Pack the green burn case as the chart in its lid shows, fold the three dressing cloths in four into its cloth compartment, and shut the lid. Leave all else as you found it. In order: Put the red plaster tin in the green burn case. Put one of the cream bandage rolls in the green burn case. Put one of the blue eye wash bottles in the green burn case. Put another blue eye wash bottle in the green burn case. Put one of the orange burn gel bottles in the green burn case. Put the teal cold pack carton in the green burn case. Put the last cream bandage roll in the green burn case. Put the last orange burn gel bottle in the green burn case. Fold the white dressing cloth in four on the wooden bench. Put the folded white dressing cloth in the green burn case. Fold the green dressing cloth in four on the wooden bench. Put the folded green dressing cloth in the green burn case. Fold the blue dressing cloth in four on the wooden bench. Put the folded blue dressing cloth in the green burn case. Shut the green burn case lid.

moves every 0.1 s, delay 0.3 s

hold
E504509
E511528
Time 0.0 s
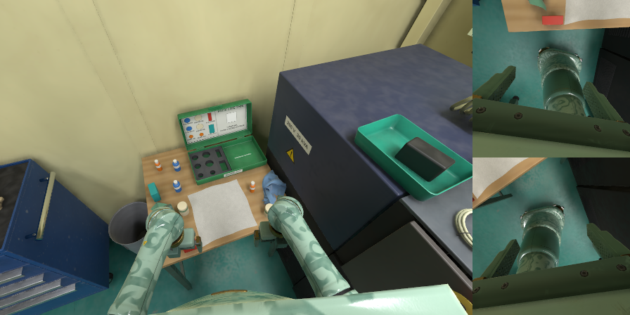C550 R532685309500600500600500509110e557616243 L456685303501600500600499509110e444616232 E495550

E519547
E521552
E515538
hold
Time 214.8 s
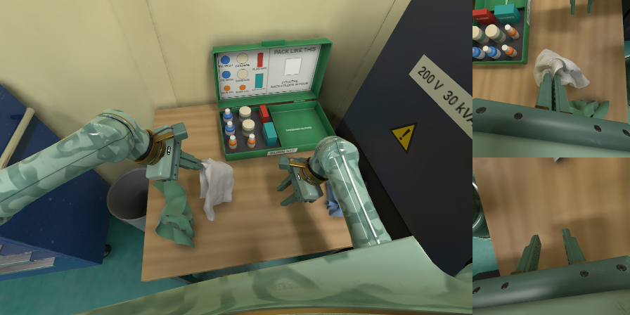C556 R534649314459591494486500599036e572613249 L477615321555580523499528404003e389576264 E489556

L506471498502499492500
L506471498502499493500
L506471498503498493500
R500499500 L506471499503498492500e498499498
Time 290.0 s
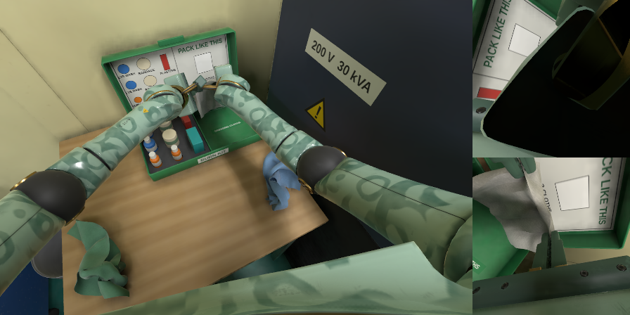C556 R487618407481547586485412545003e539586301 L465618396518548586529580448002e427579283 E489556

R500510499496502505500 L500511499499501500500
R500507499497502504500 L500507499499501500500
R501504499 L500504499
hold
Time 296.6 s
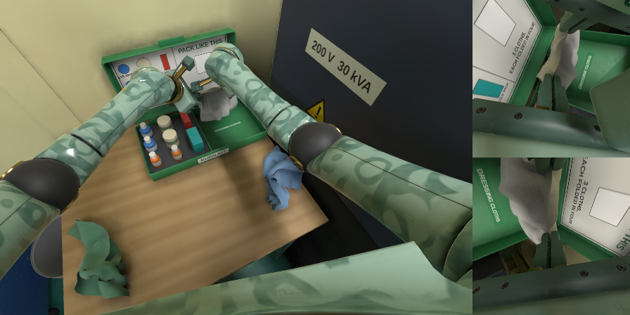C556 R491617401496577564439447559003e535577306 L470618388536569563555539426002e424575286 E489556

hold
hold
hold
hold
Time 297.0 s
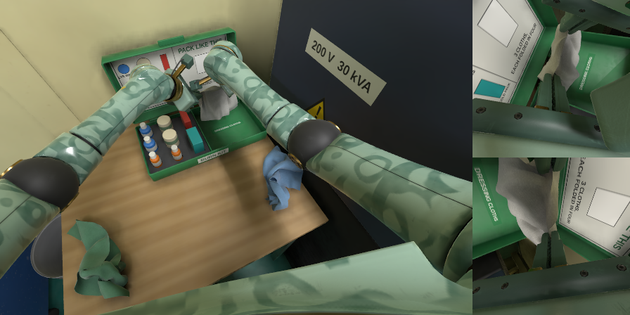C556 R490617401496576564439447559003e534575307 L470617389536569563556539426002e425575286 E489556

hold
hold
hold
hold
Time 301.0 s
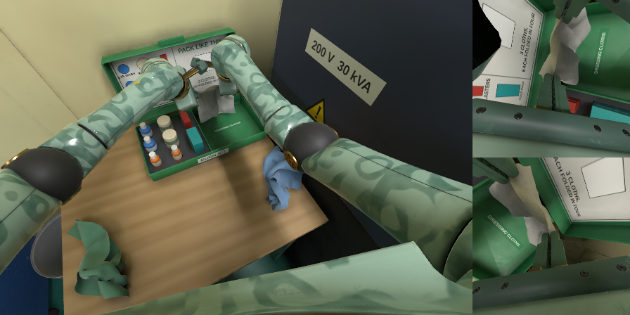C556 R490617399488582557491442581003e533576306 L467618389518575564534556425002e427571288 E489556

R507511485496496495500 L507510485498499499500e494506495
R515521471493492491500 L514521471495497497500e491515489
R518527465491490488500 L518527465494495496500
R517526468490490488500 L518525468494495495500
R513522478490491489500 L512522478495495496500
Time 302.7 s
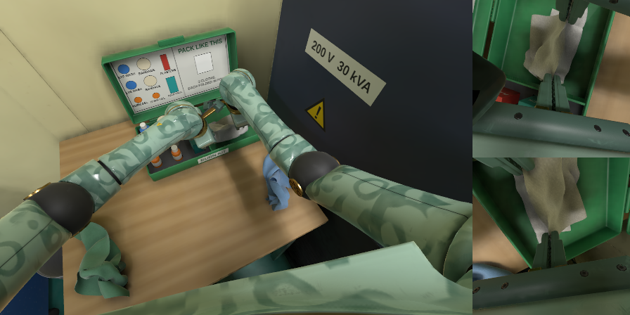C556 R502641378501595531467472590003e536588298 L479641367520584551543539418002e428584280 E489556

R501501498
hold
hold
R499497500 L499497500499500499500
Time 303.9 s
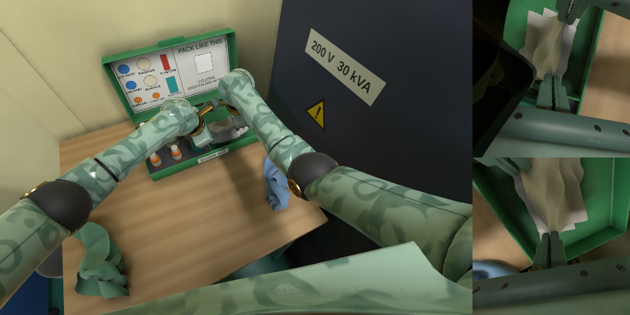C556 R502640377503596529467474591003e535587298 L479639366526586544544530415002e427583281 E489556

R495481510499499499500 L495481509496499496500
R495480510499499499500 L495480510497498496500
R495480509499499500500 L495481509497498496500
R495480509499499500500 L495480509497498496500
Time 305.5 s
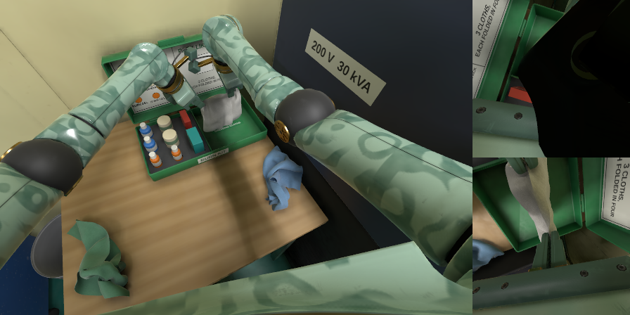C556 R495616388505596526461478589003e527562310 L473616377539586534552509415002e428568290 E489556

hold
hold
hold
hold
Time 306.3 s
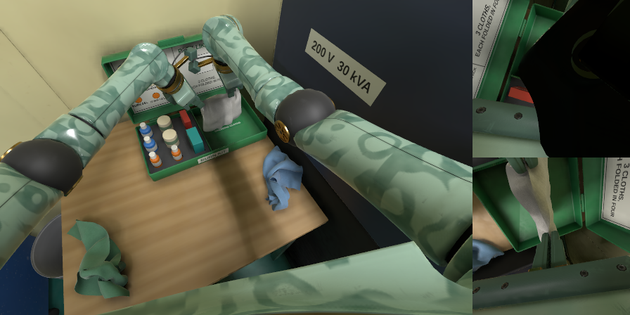C556 R495616388505596526461478589003e527562310 L473616377539586534552509415002e428568290 E489556

hold
hold
R500500500 L500501500
R500502500 L500503500
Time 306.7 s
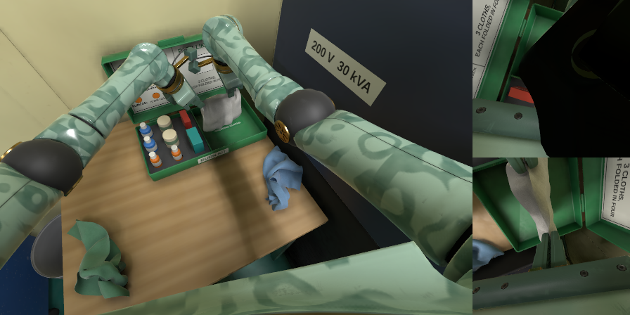C556 R495616388505596526461478589003e527562310 L473616377539586534552509415002e428568290 E489556

R500505500 L501505499501499500500
R500507499501499500500 L501507499
R500509499502499501500 L500509499501498500500
R501510499502499501500 L500510499
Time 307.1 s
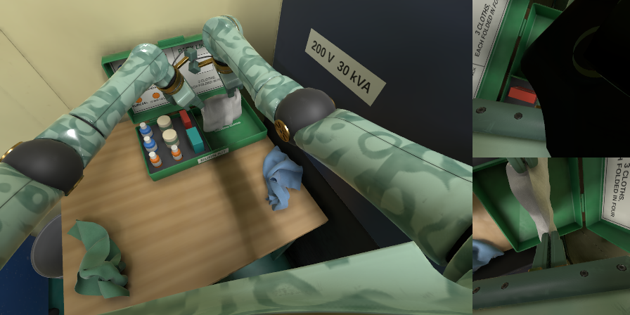C556 R495617389505596526461478589003e527562310 L473617377539586534552509415002e428569290 E489556

R501511499501499500500 L500510499501499501500
R501510498 L501510498
R501509496499499499500 L502509496500500501500
R503509494498500499500 L503508494499501501500
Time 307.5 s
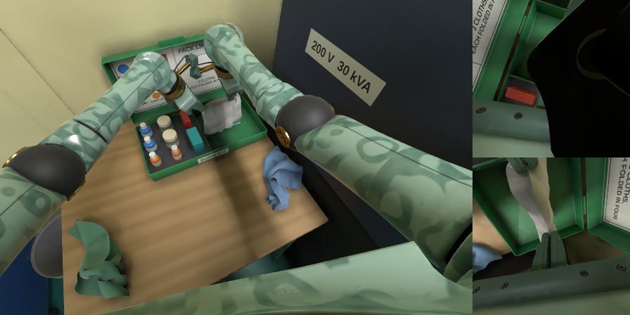C556 R495621388504596528460476588003e528565309 L473621377538585535554510416002e429571289 E489556

R504508492497500498500 L504507493499502501500
R505508491496501498500 L504507492500503501500
R504507491497501498500 L504507491500503502500
R504507492498501499500 L504507491500502502500
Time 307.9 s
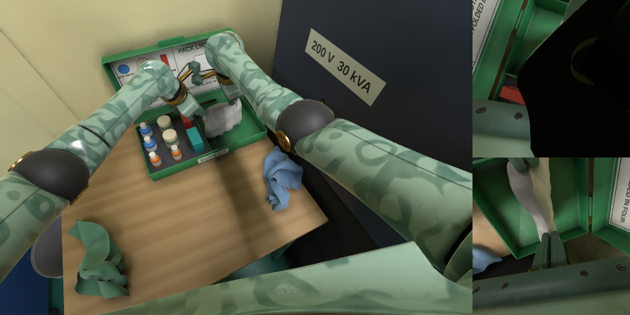C556 R496625387505596527459477588003e528567309 L474625376537586535554511416002e429572288 E489556

R504508492 L504507492501502502500
R505508494501501500500 L504508493502502502500
R504509494502502501500 L504509494503502503500
R503509494503502502500 L503509495504501503500
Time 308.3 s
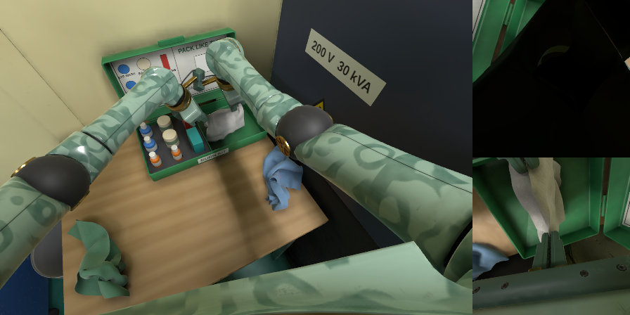C556 R498628384507597523459482590003e528569308 L475628372536587534550512414002e429575287 E489556

R503509495504502502500 L503508495504501504500e494505496
R504509495504501502500 L503508494504501504500e494505496
R504509495503501502500 L503508495504501503500
R503508494502501502500 L503509495504501503500
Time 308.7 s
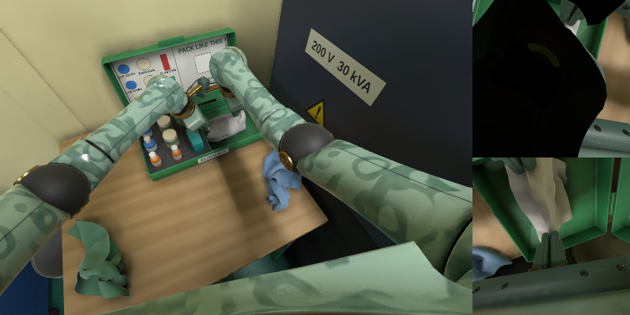C556 R499632381506597525462479590003e531577304 L477632370534587536548518414002e428578284 E489556

R503509495501502501500 L503509495504501503500
R503510495501502501500 L503509495503501504500
R502511496500502501500 L503510496502501503500
R502510496499502502500 L504509496502500503500
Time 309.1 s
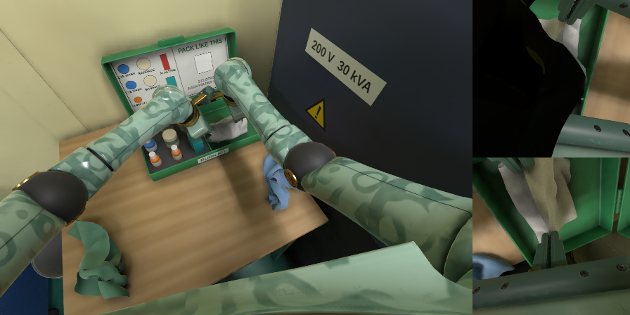C556 R501636379504596529464474590003e533584300 L478635368530586541545525414002e426580283 E489556

R503510496498502502500 L503509496502500503500
R503510495499502501500 L503509496502500503500
R502509495499502501500 L502509497502500503500
R501508496499502501500 L502508497501500503500
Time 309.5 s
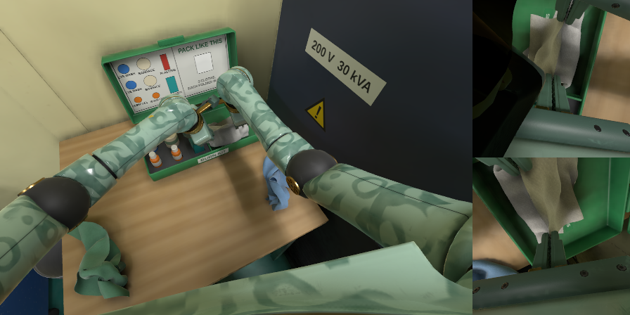C556 R502640377503596529467474591003e535587298 L480640366526586544543531415002e427583281 E489556

R501505498 L501505498501500502500
R501503498499501501500 L501503499
L501501499
R500500499500500500500
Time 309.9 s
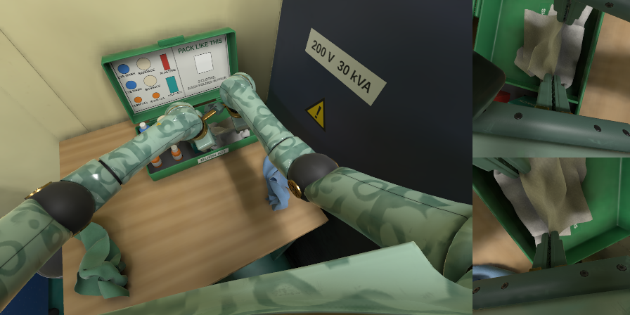C556 R503644376503596527470475592003e535588297 L480643365523586546542534416002e428584280 E489556

L500500499
hold
hold
R500497500 L500497500
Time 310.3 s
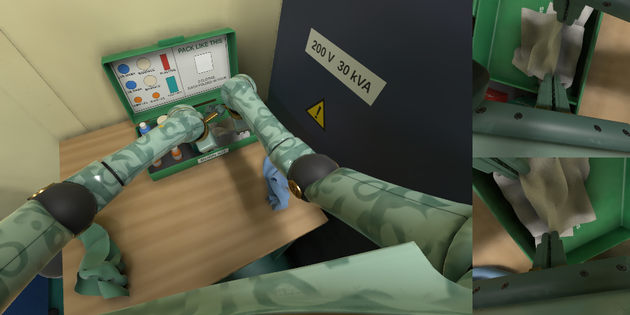C556 R503645375502596527471475592003e536588297 L481644365522586546542535416002e429584280 E489556

R500495500500499500500 L500494500
R500491499 L500490499499501499500
R500487498500498500500 L499488499
R500484499500497500500 L499484499498501498500
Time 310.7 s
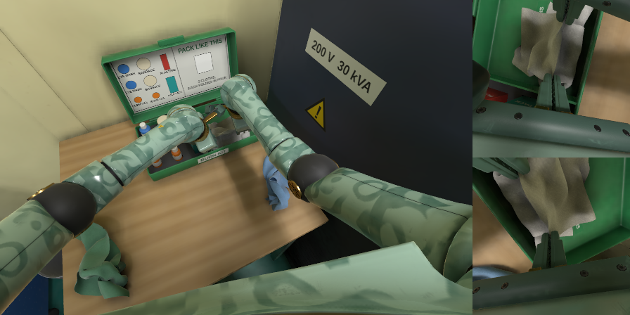C556 R503644376502596527470475592003e536588297 L481644365522586546542535416002e429584280 E489556

R500482499500496500500 L500482499
R500481499501496500500 L500481499498501498500
R501481498501497500500 L500481499498501498500
R500481499500497500500 L500481499498501498500
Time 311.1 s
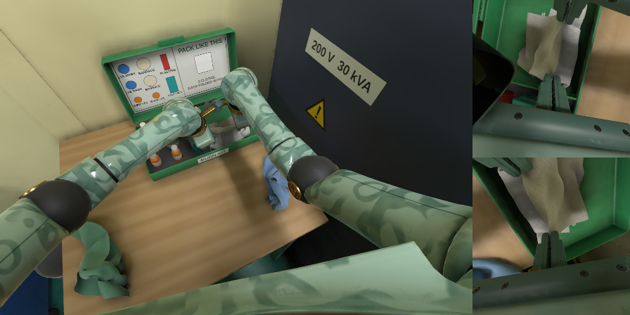C556 R503639375501596527467475591003e536589297 L480638365525586544541532415002e426583281 E489556

R500481499500496500500 L500481499498500498500
R501482498 L500483497498500498500
R502484495500497500500 L501486495
R502487493 L502489492499501499500
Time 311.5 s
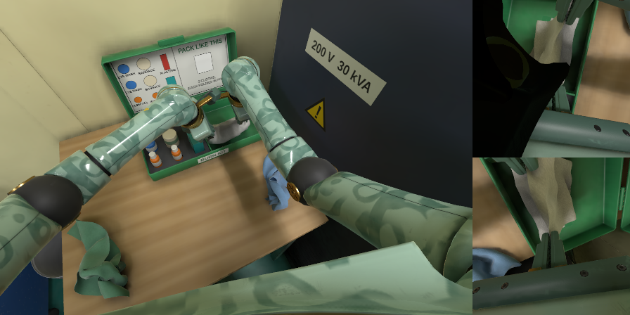C556 R503631375499596527463474589003e535589296 L480631364527587542541529413002e424581282 E489556

R503491491501499500500 L503492490
R504495487501499500500 L505495488500500500500
R505498485 L506497486500500501500
R506499484500500501500 L506498484500500501500
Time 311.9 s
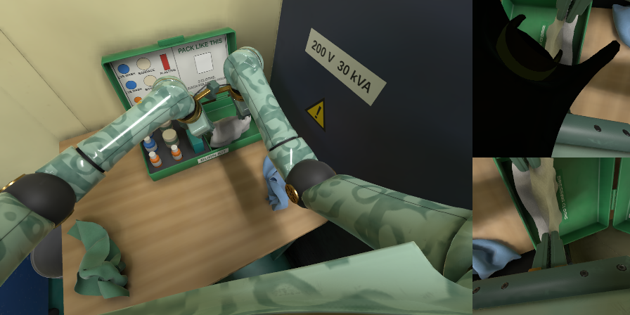C556 R503625373498596528460474588003e534590295 L481625362529587540541526413002e422580282 E489556

R506498485 L505499484500500502500
R506498485e504510488 L505499485
R506498485501500500500e504510487 L506498485500500501500
R507499484 L506498485
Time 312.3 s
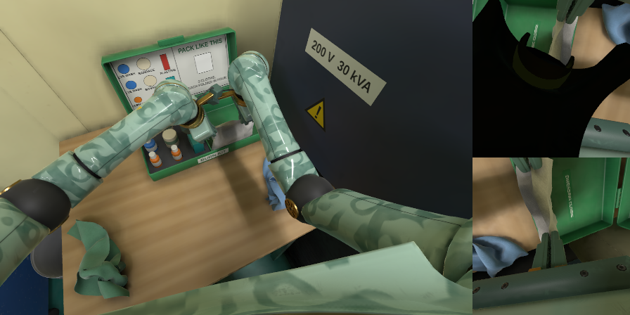C556 R505624367497596529459472587003e534595289 L483624356528587540541527413002e420581280 E489556

R506499484500500501500 L505498485501500501500
R505499486 L505499486
R504499489 L504499488500499501500
R503499492500500500500 L503499491
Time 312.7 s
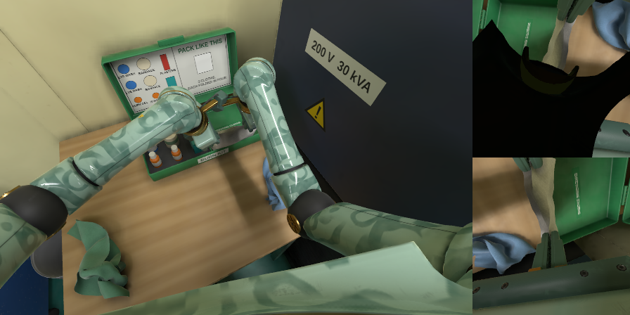C556 R508623360496595530459471587003e535600282 L485624349527587541541528413002e418583278 E489556

R502499494 L502499494500500501500
hold
hold
hold
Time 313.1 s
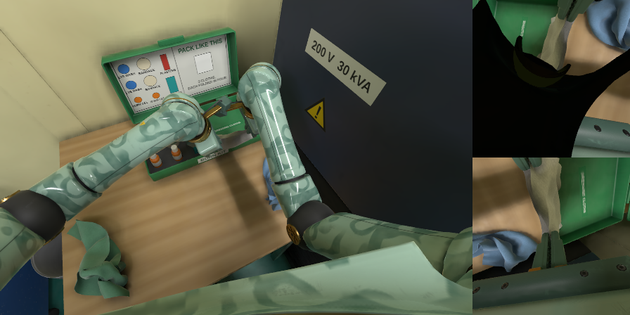C556 R509623356496595530460471587003e535601279 L487623346525587541541529414002e417584277 E489556

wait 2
R500499499 L501500499
R501500498 L501500498
R502501496 L502501496
R503501494501500500500 L502501494
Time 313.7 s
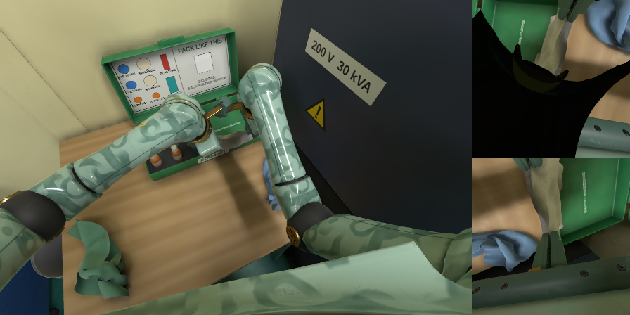C556 R510623356496595530460471587003e535602279 L487623345525587541541529413002e417584277 E489556

R503501493 L503501493
R503502493 L503502493
R503502493 L503502493
R503502492 L503502492501500500500
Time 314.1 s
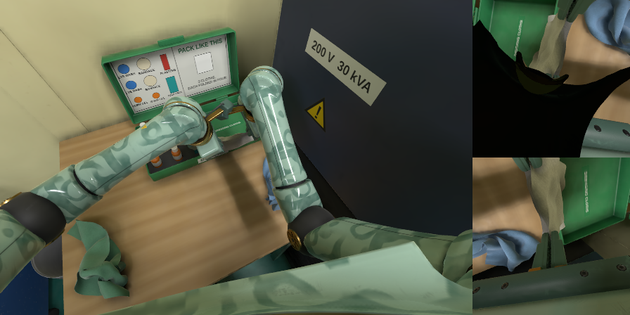C556 R510624354496595531460470586003e535603277 L488624344525587541541529413002e417585276 E489556

R503502492 L503502492
R503502492 L503502492
R503502493501500501500 L503502492
R503503493e510505495 L503502493
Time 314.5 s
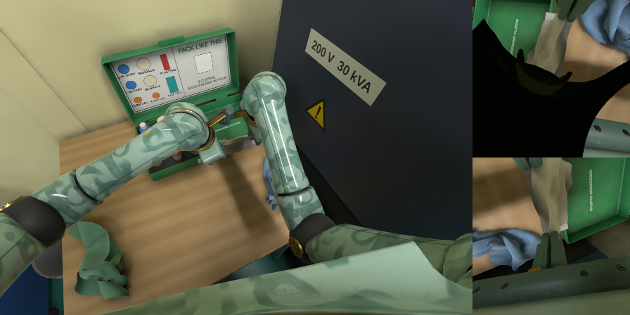C556 R512625351496595531460470586003e536605273 L489625340525587542541530414002e417587275 E489556

R503502493e512504497 L502502493
R503502494e510503498 L502501494501500501500
R501501495e505502498 L502501496
R501500497 L502501497
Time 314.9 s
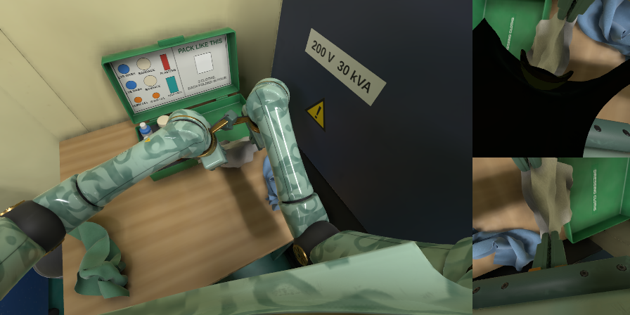C556 R513626348495595532460469586003e540607271 L490626337525587542541530414002e417588273 E489556

hold
hold
hold
hold
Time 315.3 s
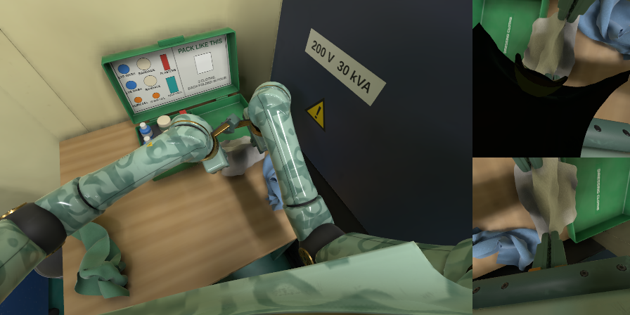C556 R513626347495595532460469586003e541607270 L491626336524587543541531414002e417588273 E489556

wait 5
R500497500 L500497499
R500494500 L499494500
R500489500501500500500 L499489500
R500485500 L500484500501500500500
R499480500501500500500e493496505 L500480501
R499478501501500500500e495495508 L500478502501500501500
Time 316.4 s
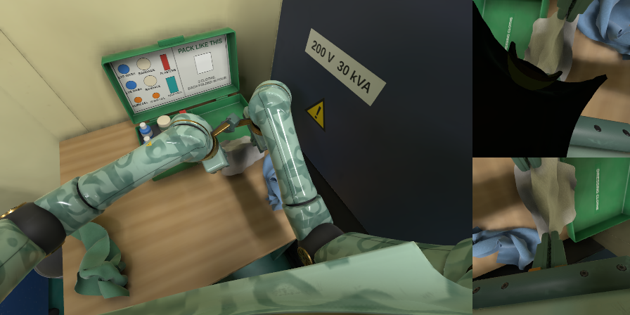C556 R513625347495595531460469586003e540607271 L491625336524587543541531414002e417588273 E489556

R500477502501500500500e496495510 L500477502
R500478503501500501500e495494510 L499477502501500501500
R498481506502500501500e494494510 L497480505
R495483510e493492512 L496484510502500500500
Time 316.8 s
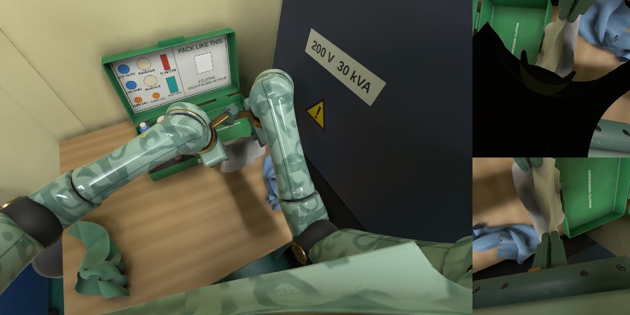C556 R513617347494594533460467586003e537605274 L491617337524586544540533414002e417585276 E489556

R493489515502500500500 L494489516502500500500
R492493519 L491493520502500501500
R491496523502500501500 L490496523502501501500
R490497525502500501500 L490498525502501500500
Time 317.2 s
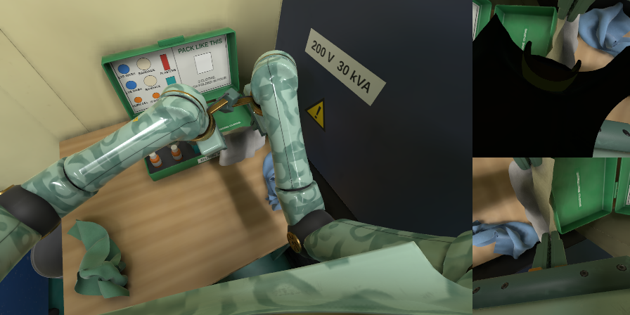C556 R512610350493593535460465585003e535602277 L489610339523586545540534415002e416582279 E489556

R489497525503500501500 L489498526502500500500
R489497525 L489497526503500500500
R489498525503500501500 L490497525
R489498525 L490498524502500500500
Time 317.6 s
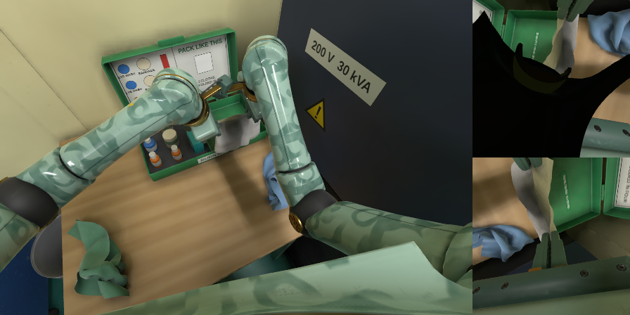C556 R508608359493593537461464584003e537598286 L486608348523585547539536415002e416579281 E489556

R490499524503500501500 L490499524503500501500
R491500523503501502500 L490501522503500501500
R491502520503502502500 L491502520503500501500
R492503518502503502500 L492504518503500501500
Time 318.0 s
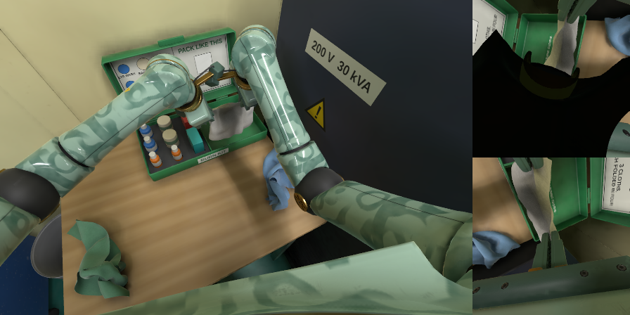C556 R504607370493592539461461583003e539593294 L481607359523584549539539416002e417576283 E489556

R492505517502503502500 L493505517503500501500
R493506516503504503500 L493506516503500501500
R493506515503504503500 L493506515503499501500
R493507515503504503500 L493506515503499502500
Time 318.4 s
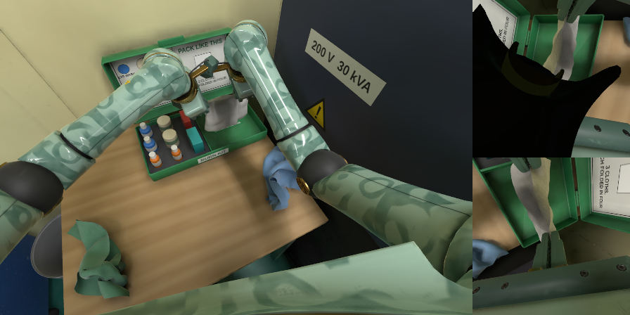C556 R500608378492590542464458583003e540587300 L478608368522582552538542418002e419574284 E489556

R493506516503504503500 L493506515504500502500
R493507516503504503500 L493506515
R493506515503504503500 L492506515503500501500
R493506514502504503500 L493505515503500501500
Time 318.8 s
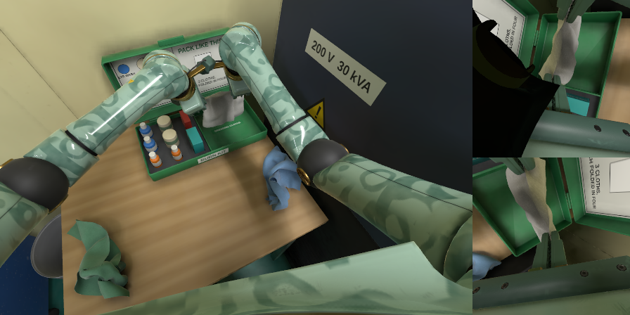C556 R497611386492588546472453584003e539583303 L474612376520580556538547420002e422573286 E489556

R493505514502503503500 L494505514503500501500
R494505512502502502500 L495504512503500501500
R496503508502502501500 L496503508
R497501504 L498502504
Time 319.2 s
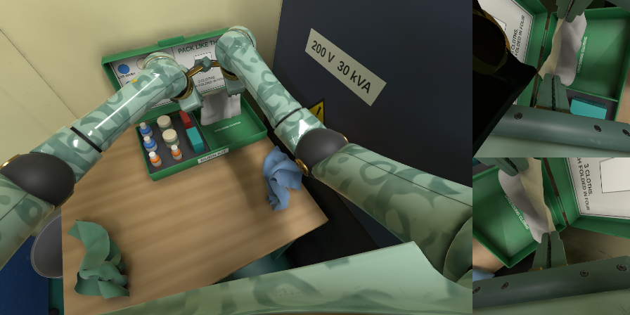C556 R495614392491587549478450584003e538579306 L472614382519578559537550422002e424573287 E489556

R499500502501501501500 L499500502
L499500500501500501500
hold
R500500499 L500500499
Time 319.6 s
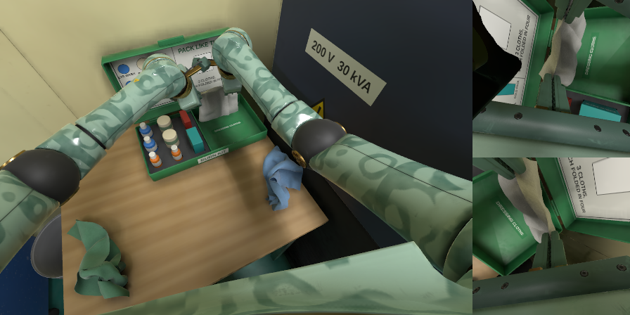C556 R493615396491586551481448583003e536576307 L470616386519577561536552423002e426572288 E489556

hold
hold
hold
hold
